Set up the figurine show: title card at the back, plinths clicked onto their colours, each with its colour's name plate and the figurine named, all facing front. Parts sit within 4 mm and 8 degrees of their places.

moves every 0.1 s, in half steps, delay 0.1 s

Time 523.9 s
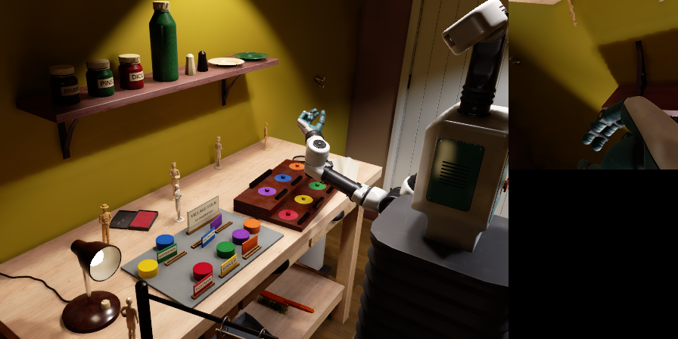C524 R565620637551451571428522566017t515531624i524563625m506563626r490540566l479539559e615662544

R527500514483504540500
R524502514483504540500
R520506513485504539500
R517506511485504539500
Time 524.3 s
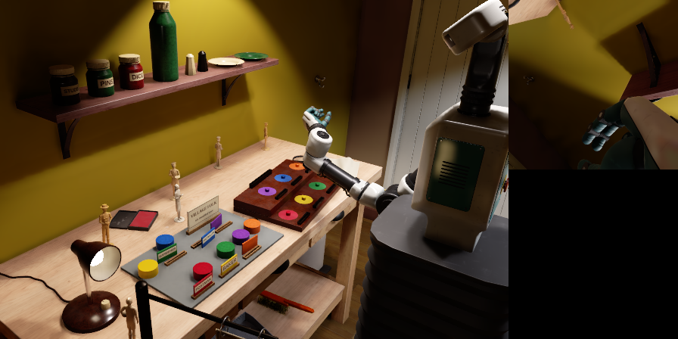C524 R570622641563475574426510566017t515531624i524563625m506563626r490540566l479539559e613661546

R515510510482504539500
R514510508482504539500
R511510506482504539500
R506512505480504538500
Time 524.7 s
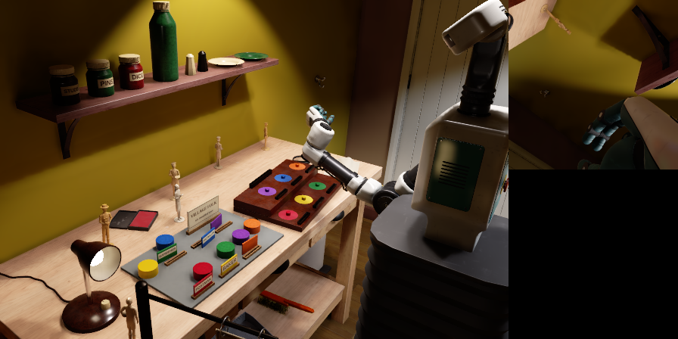C524 R573626643568500573427498568017t515531624i524563625m506563626r490540566l479539559e611659548

R503512502480502538500
R499514502482502536500
R496514499480502538500
R494514498479504537500
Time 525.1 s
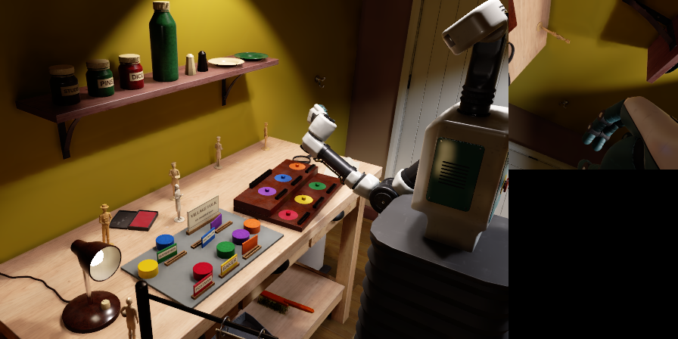C524 R574630644566527570429489570017t515531624i524563625m506563626r490540566l479539559e609657550

R491512495479504537500
R488514493479502537500
R485512490477502535500
R480510490476502537500
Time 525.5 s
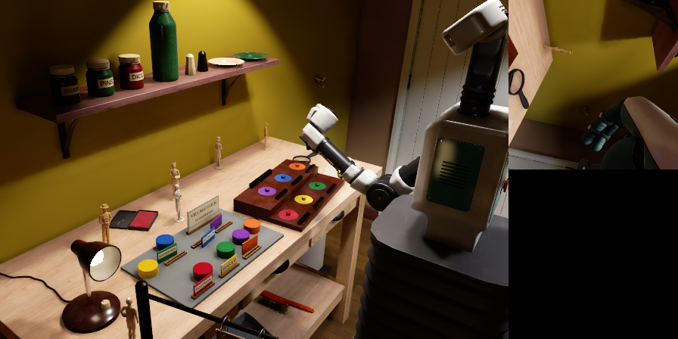C524 R571635644557552564434483573017t515531624i524563625m506563626r490540566l479539559e607655552

R477510487476500534500
R475510483476500534500
R472506481476500534500
R469504478474500533500
